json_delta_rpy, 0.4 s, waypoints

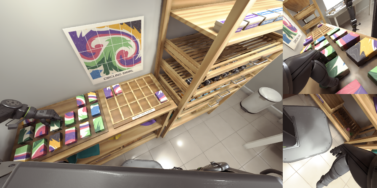R 82 -216 513, -49 -34 -80, 66 46 -60, 81, tips 13 -10 103, 18 89 104, 3 90 105, -11 90 102, -24 88 86. L 331 520 890, -19 -9 -98, -46 89 0, 31, tips 13 -9 104, 13 -69 105, 5 -37 62, -8 -33 55, -18 -33 49. Base. Camera 125 5 1488, 60 3 -80, 5 -100 0

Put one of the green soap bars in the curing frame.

{"right": {"position": {"x": 0.0, "y": -0.2, "z": -0.1}, "thumb": {"thumb_x": 0.0, "thumb_y": 0.1, "thumb_z": 0.0}, "index": {"index_x": 0.0, "index_y": -0.1, "index_z": 0.0}, "ring": {"ring_x": 0.0, "ring_y": -0.1, "ring_z": 0.0}, "little": {"little_x": 0.0, "little_y": -0.1, "little_z": 0.0}}, "left": {"position": {"x": 11.5, "y": -16.4, "z": 47.1}, "grip": 0.19, "thumb": {"thumb_x": 1.0, "thumb_y": -17.3, "thumb_z": -2.0}, "index": {"index_x": 2.0, "index_y": 16.2, "index_z": -2.0}, "middle": {"middle_x": 0.0, "middle_y": 0.0, "middle_z": -4.3}, "ring": {"ring_x": 0.0, "ring_y": 0.0, "ring_z": -4.0}, "little": {"little_x": 0.9, "little_y": 0.0, "little_z": -3.2}}, "base": {"forward": 0.1, "left": -0.1, "turn_left": 0.0}}
